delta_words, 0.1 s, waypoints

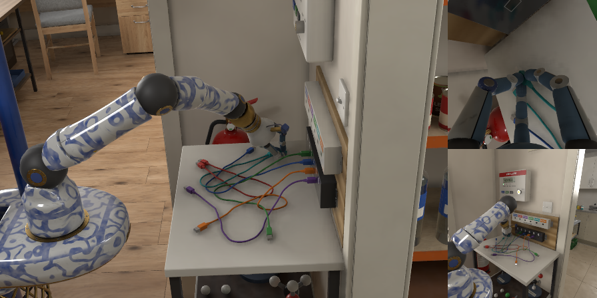R 122 856 1550, 55 77 33, -66 64 -39, 6, tips 0 -7 145, 13 5 146, -12 5 146. Base. Camera 1763, -3 48 88, 100 6 0

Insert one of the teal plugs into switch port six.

R up 20 close 6t500502499i486497494m514496493 B500500500
